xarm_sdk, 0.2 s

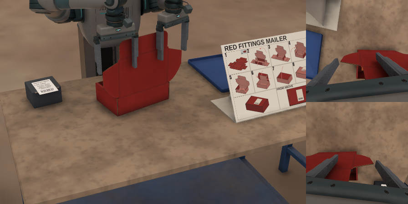R 716 -178 218, 1 0 -100, 6 -100 0, 126. L 657 69 218, 1 1 -100, 40 -92 0, 126. Base. Camera 2156 -630 917, -81 33 -49, 38 93 1
right.set_servo_cartesian([715.8, -178.4, 218.4, -179.9, -0.4, 3.4])
right.set_gripper_position(837)
left.set_servo_cartesian([656.7, 69.4, 217.6, -179.9, -0.6, 23.5])
left.set_gripper_position(834)
base.move(0.0, 0.0, 0.0)

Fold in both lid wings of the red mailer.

right.set_servo_cartesian([710.4, -168.0, 207.9, -179.6, -0.3, 3.4])
left.set_servo_cartesian([656.9, 58.6, 207.4, -180.2, -0.5, 23.5])
base.move(0.1, 0.0, 0.0)
